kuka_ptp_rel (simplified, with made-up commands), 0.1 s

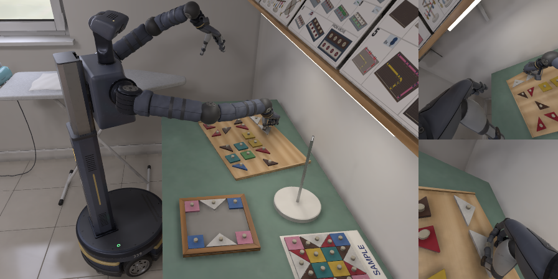R joints 80 34 -87 41 105 -46 -29, 751 -317 840, 4 2 -100, 89 45 4, 2, tips 18 34 106, 18 58 108, 6 44 70, -10 40 62, -21 40 56. L joints 119 -1 -75 68 76 -101 67, 539 -91 1218, 0 0 -100, -100 0 0, 96, tips 15 12 123, 21 -106 124, 4 -106 125, -13 -107 122, -28 -104 102. Torso joints 623. Base. Camera -251 -1422 1740, 42 72 -56, 87 -49 2

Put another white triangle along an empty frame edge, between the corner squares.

R: PTP_REL {A1 0.70, A2 0.95, A3 -0.03, A4 1.39, A5 -0.45, A6 -0.57, A7 0.86}
R: GRIP(0.3)
